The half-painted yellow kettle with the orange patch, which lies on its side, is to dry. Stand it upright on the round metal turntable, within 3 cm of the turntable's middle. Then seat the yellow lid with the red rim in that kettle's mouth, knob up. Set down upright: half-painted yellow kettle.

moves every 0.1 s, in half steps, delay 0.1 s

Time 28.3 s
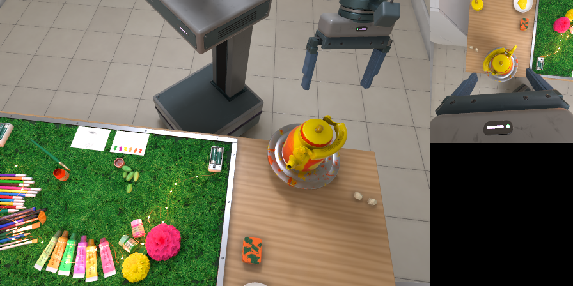C563 R561603336499592461400498497110e513515423

done
